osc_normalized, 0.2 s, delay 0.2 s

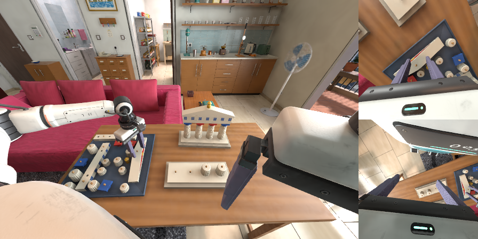R 248 -61 374, 0 0 -100, 1 100 0, 128. L 381 405 103, 0 -1 -100, -100 0 0, 53. Base. Camera 146 42 593, 69 38 -61, 48 -88 0

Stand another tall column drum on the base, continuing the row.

[0.000, 0.000, 0.000, 0.000, 0.000, 0.000, -1.00, -0.087, 0.295, -0.009, -0.005, -0.002, -0.015, 0.17, 0.000, 0.000, 0.000]
